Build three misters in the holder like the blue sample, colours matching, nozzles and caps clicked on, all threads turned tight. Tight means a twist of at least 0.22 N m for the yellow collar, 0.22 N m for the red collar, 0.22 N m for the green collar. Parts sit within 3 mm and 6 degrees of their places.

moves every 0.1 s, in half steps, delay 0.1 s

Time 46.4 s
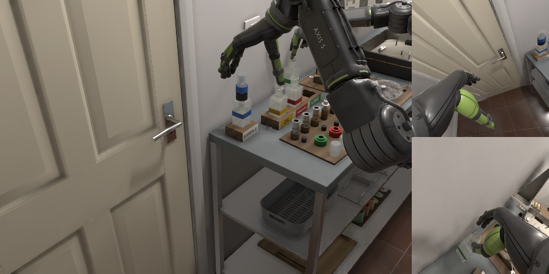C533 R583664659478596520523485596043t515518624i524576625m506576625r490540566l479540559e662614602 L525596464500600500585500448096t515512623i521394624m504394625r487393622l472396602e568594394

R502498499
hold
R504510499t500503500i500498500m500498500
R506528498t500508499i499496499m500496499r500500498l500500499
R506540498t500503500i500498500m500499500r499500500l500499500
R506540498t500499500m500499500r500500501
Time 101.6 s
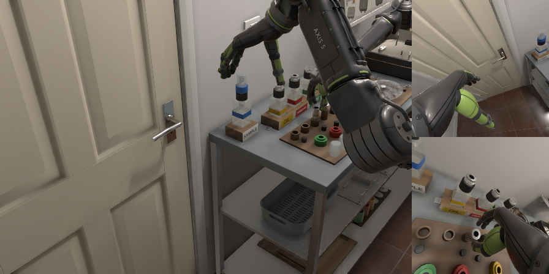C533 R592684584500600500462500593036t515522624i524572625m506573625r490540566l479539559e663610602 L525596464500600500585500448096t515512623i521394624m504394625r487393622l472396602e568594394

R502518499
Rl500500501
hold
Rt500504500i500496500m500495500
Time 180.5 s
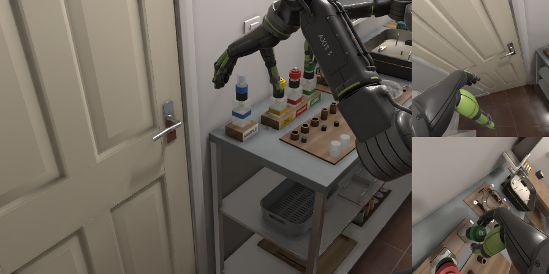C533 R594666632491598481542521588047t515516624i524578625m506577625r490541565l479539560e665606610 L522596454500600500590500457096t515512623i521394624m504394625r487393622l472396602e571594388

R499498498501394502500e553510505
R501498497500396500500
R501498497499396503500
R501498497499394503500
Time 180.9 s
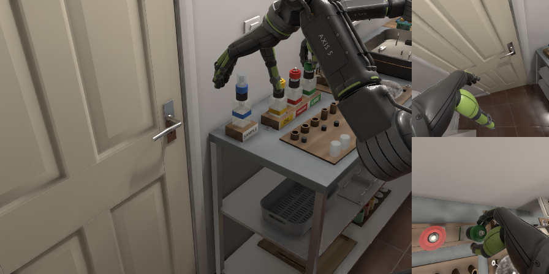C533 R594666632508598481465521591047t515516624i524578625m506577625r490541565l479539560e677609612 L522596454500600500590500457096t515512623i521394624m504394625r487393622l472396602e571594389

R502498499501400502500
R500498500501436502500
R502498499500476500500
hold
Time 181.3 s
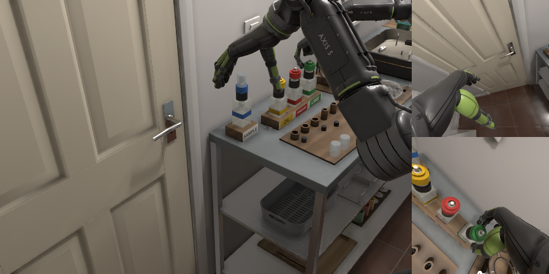C533 R594666632518598490416521550047t515516624i524578625m506577625r490541565l479539560e682613612 L522596454500600499590500457096t515512623i521394624m504394625r487393622l472396602e571594389

Rt500505500i500495500m500495500
hold
Rt500505500i500495500m500495500
Rt500504500m500495500
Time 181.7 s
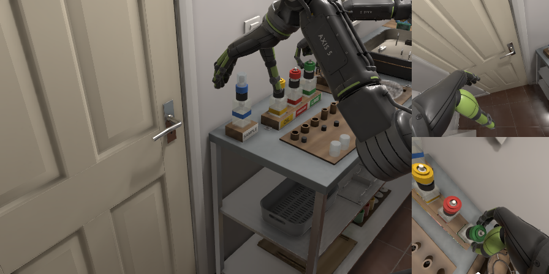C533 R594666632519598490415521548040t515519624i524574625m506574625r490541565l479539560e682613612 L522596454500600499590500457096t515512623i521394624m504394625r487393622l472396602e571594389

Rm500498499
Rt501512498i499494499m500495499r500500498l500500498
Rt502520495i499490498m500492497r500500497
Rt502521495i499489498m500491497l501500497
R501498497500504500500t502522494i499487497m500488496r500500497
R501498497500540500500i498487497r500500497l501501497
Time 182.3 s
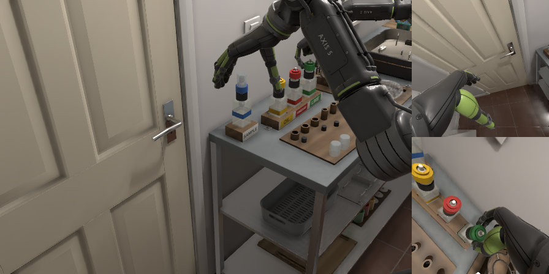C533 R594666632518598490415521548036t515522624i524573626m506572625r490541563l479539558e682613612 L522596454500600499590500457096t515512623i521394624m504394625r487393622l472396602e571594389

R504498499500582500500e485484499
R504498499499602498500m499489497r500500497l500500498
R504498499499606498500l500500498
R504498499501606497500
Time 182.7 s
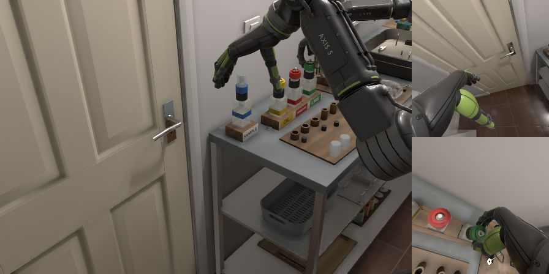C533 R594666632511598482449521583035t515522624i524573625m506572625r490541560l479540555e679611612 L522596454500600499590500457096t515512623i521394624m504394625r487393622l472396602e571594388

R504498499501606497500r500501498l500501498e439476493
R503498497499606498500
R503496497499606498500
R503498497499606498500r500501499l500501499
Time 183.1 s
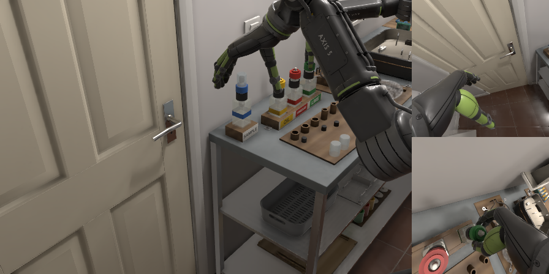C533 R594666632494598480525521595035t515522624i524573625m506572625r490541558l478541552e668607611 L522596454500600499590500457096t515512623i521394624m504394625r487393622l472396602e571594389

R503498497500604500500
R503496497500604500500
R503496497499606498500r499501499e444502485
R501496496499606498500
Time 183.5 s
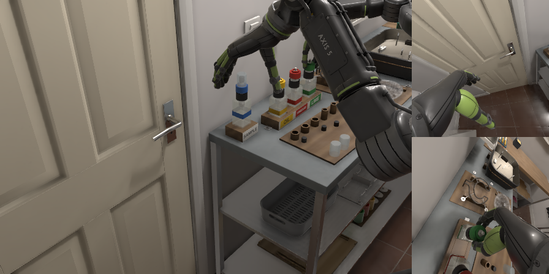C533 R594666632482598490585521548035t514522624i524573625m506572625r490542557l478542552e656607609 L522596454500600499590500457096t515512623i521394624m504394625r487393622l472396602e571594388

R501496496502604499500
R501498497502604499500
R501498497500606500500
R501498497500606500500
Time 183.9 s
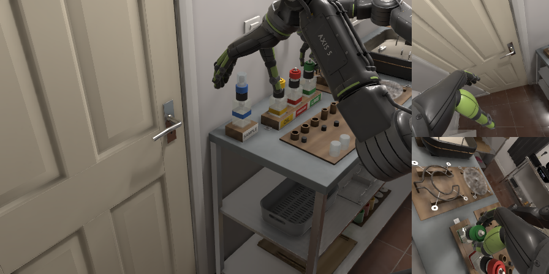C533 R594666632481598506594520472035t514522624i524573625m506572625r489543556l478542551e647609606 L522596454500600500590500457096t515512623i521394624m504394625r487393622l472396602e571594388

R501496497502604499500
R501496497503604501500
R501498497501606502500
R502498499500606500500e541500514
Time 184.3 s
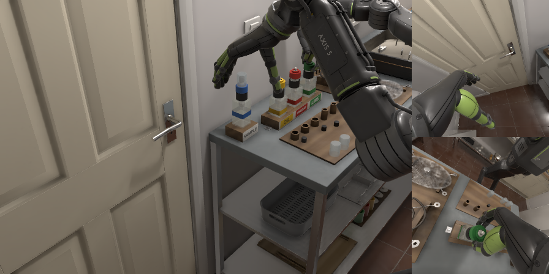C533 R594666632491598519545521413035t515522624i524573625m506572625r489543556l478542551e648612607 L522596454500600500590500457096t515512623i521394624m504394625r487393622l472396602e572594388

R502498499500604500500
R500498500502606499500
R500496500502606499500
R503496501503606501500
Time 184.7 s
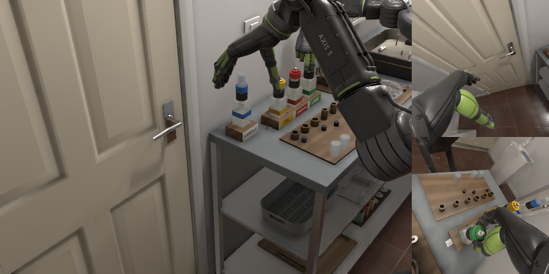C533 R594667632508598519469521407035t515522624i524573625m506572625r489543556l478542551e659612610 L522596454500600500590500457096t515512623i521394624m504394625r487393622l472396602e571594388

R503498501503606501500e572494507
R502498499502606499500
R502498499502600499500t503517496i499490498m500491497
R502498499501564502500t501507499i500496499m500496499
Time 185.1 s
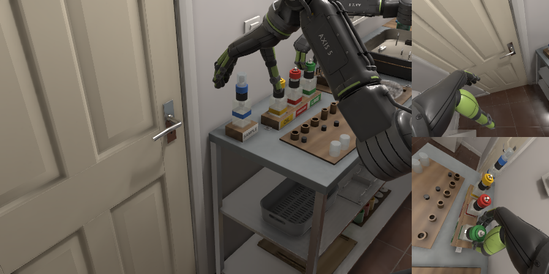C533 R594667632520598508412521459035t514522624i524573625m506572625r489543556l478542551e674611612 L522596454500600500590500457096t515512623i521394624m504394625r487393622l472396602e571594388

R502498499501524502500t500499500i500501500m500501500
Rt500497500i500503500m500503500
Rt500496500i500505500m500505500
Rt500496500
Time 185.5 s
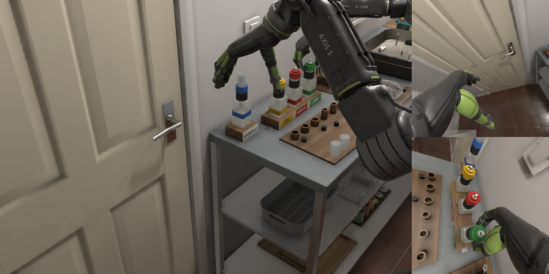C533 R594667632520598502403520486039t514520624i524574625m506574625r489543556l478542551e679611612 L522596454500600499590500457096t515512623i521394624m504394625r487393622l472396602e571594388

hold
Rr500499502l500500502
Rr500498506l501498505
Rr500499504l500499503
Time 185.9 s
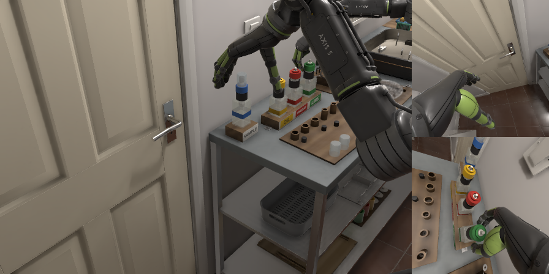C533 R594667632520598503403521486047t514516624i524578625m506577625r490542557l478542552e679611612 L522596454500600499590500457096t515512623i521394624m504394625r487393622l472396602e571594389

Rt501500500r500499503l501497504
Rr500500502l501498503
Rl501499504
R501498497500494500500r500500502l501500502
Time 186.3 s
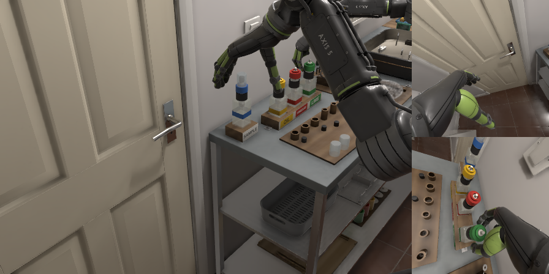C533 R594667632520598503403521486047t515516624i524578625m506577625r490541562l479538557e679611612 L522596454500600499590500457096t515512623i521394624m504394625r487393622l472396602e571594388

R501498497500460500500r500500502
R503496497500420500500r500500502l500500501
R503498497500398500500r500500502e440500497
R503498497501394502500
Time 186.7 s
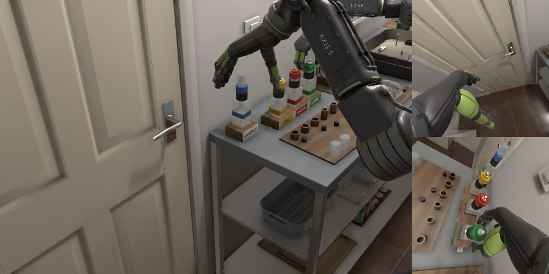C533 R595667632518598511417521448047t515516624i524578625m506578625r490541564l479538559e674612612 L522596454500600500590500457096t515512623i521394624m504394625r487393622l472396602e571594388

R503496497501394502500
R503498497500394500500
R503498497500394500500
R503498497501394502500
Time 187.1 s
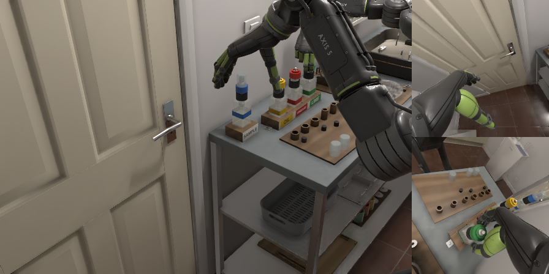C533 R594667632504598520480520404047t515516624i524578625m506578625r490541565l478539560e659612611 L522596454500600499590500457096t515512623i521394624m504394625r487393622l472396602e571594388

R506498498500396500500
R506498500502396499500e454490482
R504498501502394499500
R504496501500394500500
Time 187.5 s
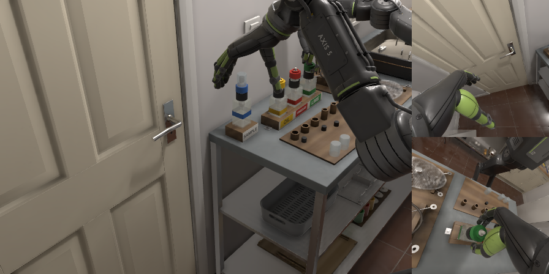C533 R594667632488598517554521419047t515516624i524578625m506578625r490541565l478539560e648612607 L522596454500600499590500457096t515512623i521394624m504394625r487393622l472396602e571594388

R504496501500394500500
R503498501501394502500
R503500501500396500500
R503498501500396500500
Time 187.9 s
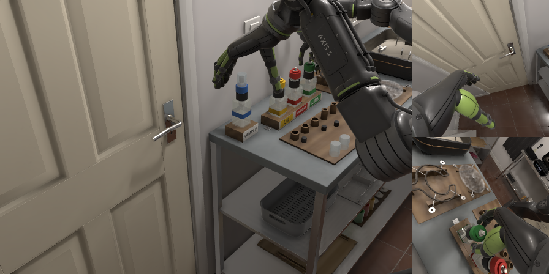C533 R594666632479598503596521483047t515516624i524578625m506578625r490541565l478539560e648609607 L522596454500600500590500457096t515512623i521394624m504394625r487393622l472396602e571594388

R503498501500394500500e534482507
R503498501500394500500
R500498500498396501500
R500498500499396503500
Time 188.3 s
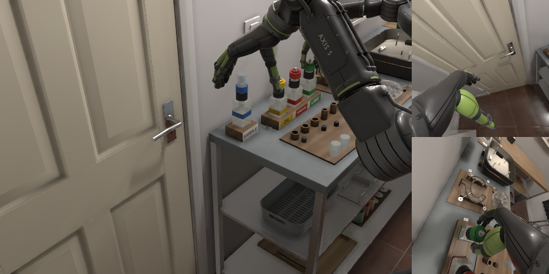C533 R594667632484598488579520558047t515516624i524578625m506578625r490541565l478539560e656606608 L522596454500600500590500457096t515512623i521394624m504394625r487393622l472396602e571594388

R500498500499396503500
R499498498500394500500
R499500498500394500500e555508507
R499498498499396503500
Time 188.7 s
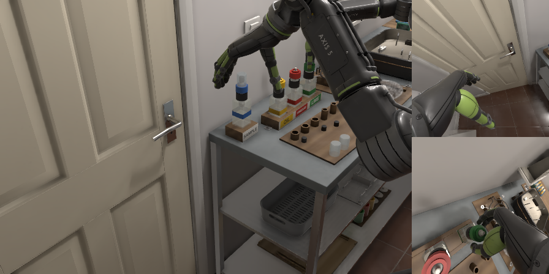C533 R594667632498598479513521597047t515516624i524578625m506578625r490541565l478539560e668608611 L522596454500600500590500457096t515512623i521394624m504394625r487393622l472396602e571594388

R499498498499396503500
R501498497501396502500
R501498497501396502500
R499498498499402503500
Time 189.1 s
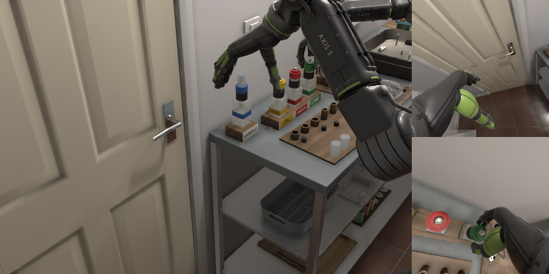C533 R594667632513598484440521577047t515516624i524578625m506578625r490541565l478539560e679611612 L522596454500600500590500457096t515512623i521394624m504394625r487393622l472396602e571594389

R500498500499434503500e508500499
R502496499501474502500
hold
Rt500504500i499496500m500497500
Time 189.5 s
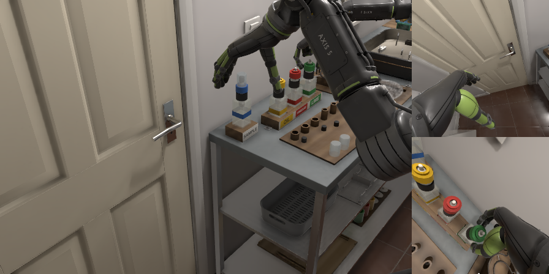C533 R594666632518598490415520548047t515516624i524578625m506578625r490541565l478539560e682612612 L522596454500600499590500457096t515512623i521394624m504394625r487393622l472396602e571595389

Rt500505500i499495500m500495500
Ri500495500
Rt500504500i500495500m500495500
Rt500501500i500499500m500499500
Rt500509498i499496499m500496498r500500499l501501499
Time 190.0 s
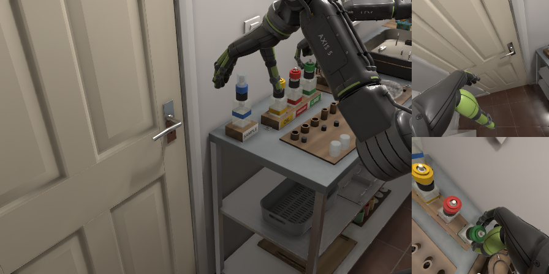C533 R594666632518598490415520548039t515520625i524573626m506573626r490541565l478539560e683612612 L522596454500600499590500457096t515512623i521394624m504394625r487393622l472396602e571594389

Rt501518496i499493498m500493497r500500497l501500497
Rt501522495i499490498m500490497
R502498499500502500500t502520495r500500497l501500497
R502498499499534498500t502520495i499489498m500489497r500500497l501501497
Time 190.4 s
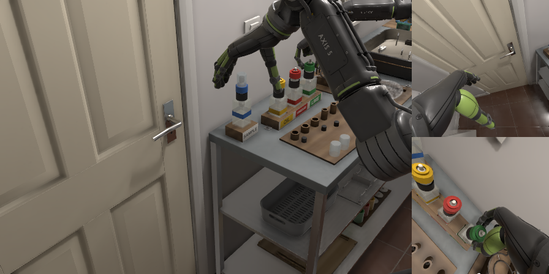C533 R594666632518598490415520548036t515522624i524573625m506573625r490541563l479539557e683612612 L522596454500600499590500457096t515512623i521394624m504394625r487393622l472396602e571594389

R504498499499574498500
R504500499499596498500r500501497l500500498
R504500499501604497500r500501497l500500498
R504498499501606497500
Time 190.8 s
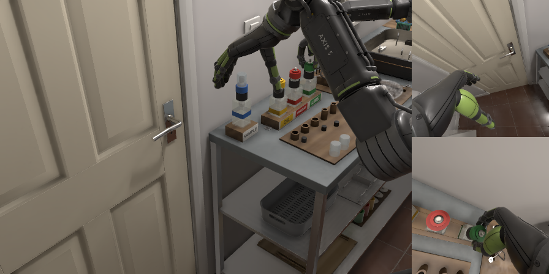C533 R594667632510598481454521586036t515522624i524572625m506573625r490541559l479539554e680611612 L522596454500600499590500457096t515512623i521394624m504394625r487393622l472396602e571594389

R504498499499606498500e441478495
R503498497499606498500r500501498l500501498
R503498497499606498500
R503498497500606500500
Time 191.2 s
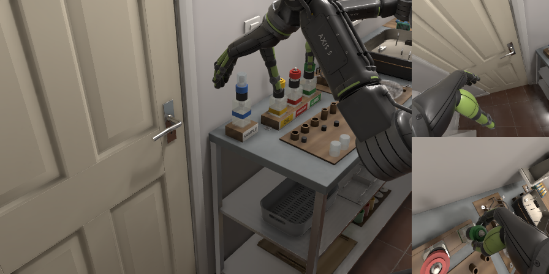C533 R594667632494598480530521593036t515522624i524572625m506573625r490542557l479540552e669607611 L522596454500600499590500457096t515512623i521394624m504394625r487393622l472396602e571594389

R503498497500606500500
R503498497500606500500r500501499l500501499e440498486
R503498497499606498500
R503496497499604498500
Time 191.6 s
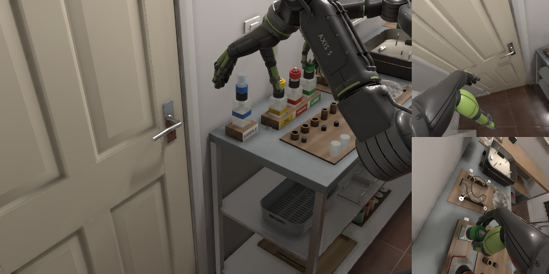C533 R594667632481598491588521542036t515522624i524572625m506573625r490543556l478541551e656606609 L522596454500600499590500457096t515512623i521394624m504394625r487393622l472396602e571594388

R501498496502604499500
R501498497502604499500
R501496497500604500500
R501498497501606502500
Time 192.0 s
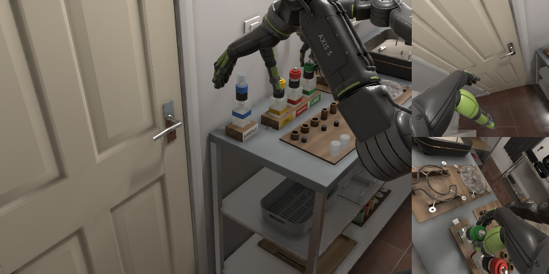C533 R594667632481598507592520466036t515522624i524572625m506573625r490543556l478541550e648609606 L522596454500600500590500457096t515512623i521394624m504394625r487393622l472396602e571594388

R501498497503606501500
R501496497500606500500
R499498498500604500500e522502507
R500498500502604499500
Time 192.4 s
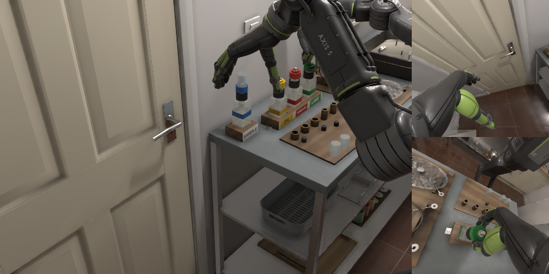C533 R594667632492598519539520410036t515522624i524572625m506573625r490543556l478541550e648613607 L522596454500600500590500457096t515512623i521394624m504394625r487393622l472396602e572594388

R502496499502606499500
R502498499501606502500
R500498500501606502500
R501498502500606500500
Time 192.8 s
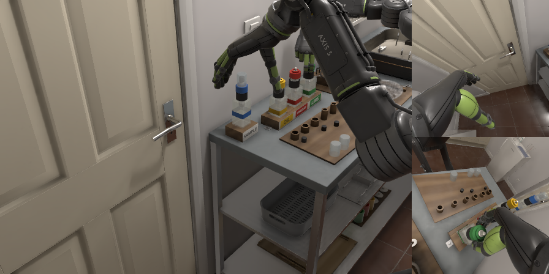C533 R594667632508598519463521409036t515522624i524572625m506573625r490543556l478541550e659612610 L522596454500600500590500457096t515512623i521394624m504394625r487393622l472396602e571595388

R503498501502604499500t503520495
R502498499502604499500e565490504
R502498499502604499500t503519495i498491498m500490497
R502498499503574501500t501508498i499496499m500496499
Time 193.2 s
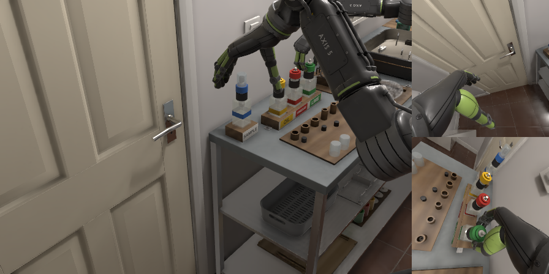C533 R594667632520598507409521463036t515522624i524572625m506573625r490543556l478541550e674611612 L522596454500600499590500457096t515512623i521394624m504394625r487393622l472396602e571594389

R502498499501530502500t499500500i500501500m500501500
Rt499497500i500502500m500503500
R501498497502500499500t500496500i500504500m500504500
R501498497
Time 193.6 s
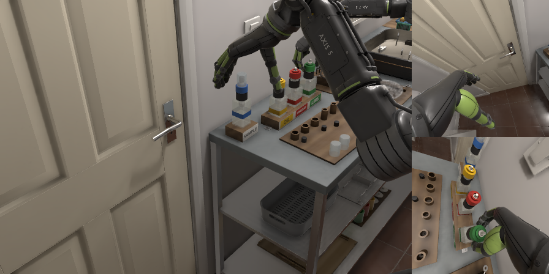C533 R594667632520598502403520485040t515520624i524574625m506575625r490543556l478541550e679611612 L522596454500600500590500457096t515512623i521394624m504394625r487393622l472396602e571594389

Rm500501500
Rt500498500r500499502l500500503
Rm500501500r500498506l500499503
Ri500501500m500501500r500498505l501498506
Rr500497505l500499503
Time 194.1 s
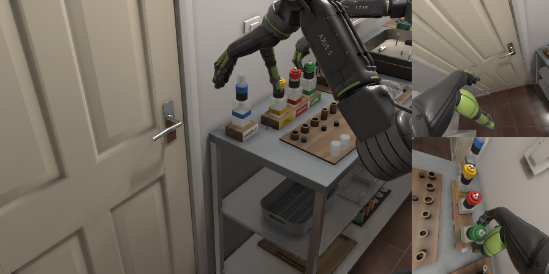C533 R594667632520598503403521486046t515517624i524577625m506577625r490542558l478541553e679611612 L522596454500600499590500457096t515512623i521394624m504394625r487393622l472396602e571594389

Rr500498503l501498503
Rr500499503l501499503
R502498499500498500500
R501498497500468500500r500500502
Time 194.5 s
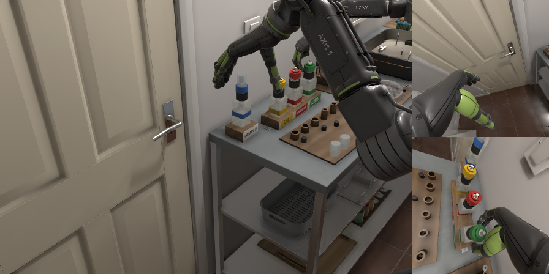C533 R594667632520598503403521485047t515516624i524578625m506578625r490539563l479539557e679611612 L522596454500600499590500457096t515512623i521394624m504394625r487393622l472396602e571594389

R503498497500426500500r500501501l500500501
R503498497500402500500r500501501l500500501
R501496497500396500500r500501501
R503496497500394500500
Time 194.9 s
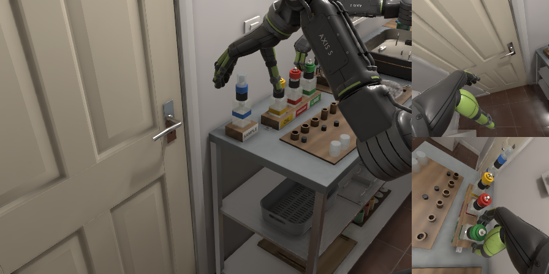C533 R595667632517598512420521444047t515516624i524578625m506578625r490540565l479539559e672612612 L522596454500600500590500457096t515512623i521394624m504394625r487393622l472396602e571594389

R505498496501394502500e427498489
R505498496501394502500
R504496499500394500500
R504498499500394500500
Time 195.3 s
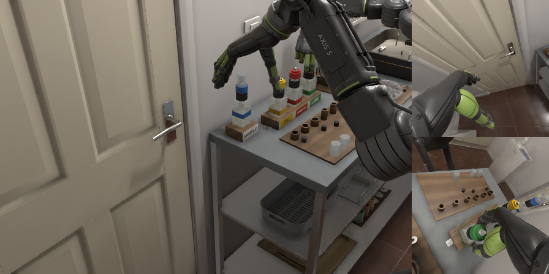C533 R594667632503598521485521403047t515516624i524578625m506578625r490540566l479539559e657612610 L522596454500600499590500457096t515512623i521394624m504394625r487393622l472396602e571594389

R504498499500394500500
R504498499502396499500
R504500501502396499500
R504498501500394500500
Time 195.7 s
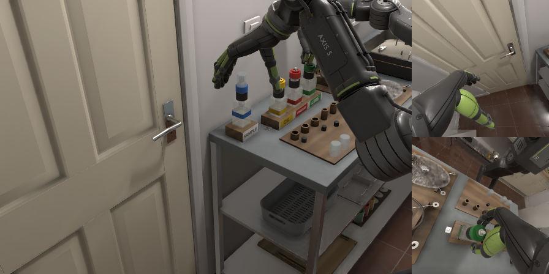C533 R594667632487598516559521422047t515516624i524578625m506578625r490540566l479539559e647612607 L522596454500600499590500457096t515512623i521394624m504394625r487393622l472396602e571594388

R504498501500394500500e503478497
R503498501500394500500
R503498501500394500500
R503498501501396502500
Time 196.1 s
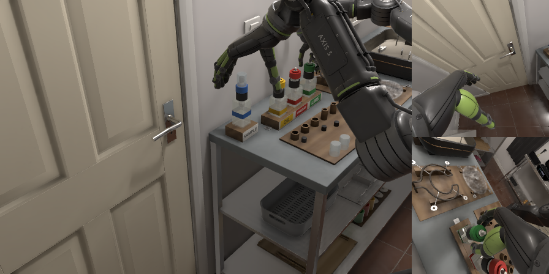C533 R594667632480598502597521489047t515516624i524578625m506578625r490540566l479539559e649608606 L522596454500600500590500457096t515512623i521394624m504394625r487393622l472396602e571595388

R503498501498396501500
R501498502498396501500
R500498500501396502500
R500498500501394502500
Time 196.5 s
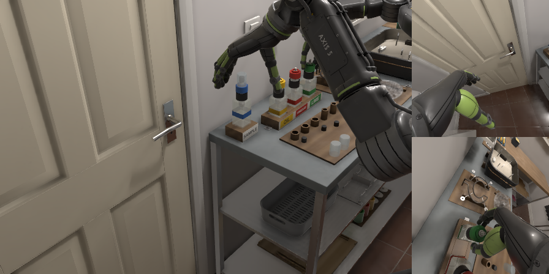C533 R594667632484598486576521562047t515516624i524578625m506578625r490540566l479539559e658607609 L522596454500600500590500457096t515512623i521394624m504394625r487393622l472396602e571594389

R500498500500394500500e556502509
R499498498498396501500
R499498498498396501500
R499498498501394502500
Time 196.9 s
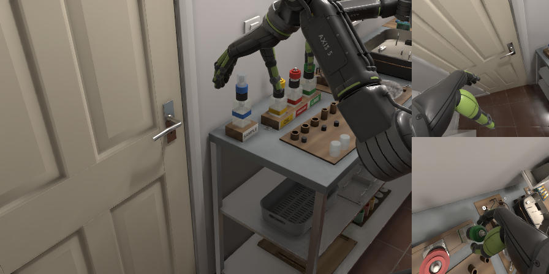C533 R594667632499598479508521597047t515516624i524578625m506578625r490540566l479539559e670608611 L522596454500600500590500457096t515512623i521394624m504394625r487393622l472396602e571595389

R501498497501394502500
R501498497499398503500e534512501
R501498497499400503500
R499498498501426502500
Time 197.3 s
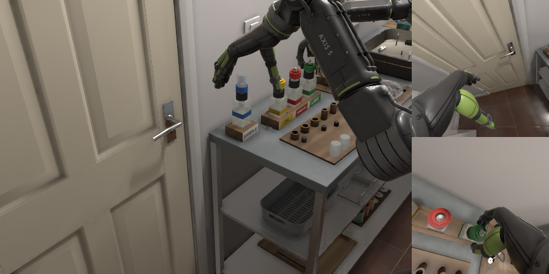C533 R594667632514598484436521573047t515516624i524578625m506578625r490540566l479539559e680611612 L522596454500600500590500457096t515512623i521394624m504394625r487393622l472396602e571595389

R502498499501468502500
hold
hold
R501498497500500500500t500501500i500499500m500499500
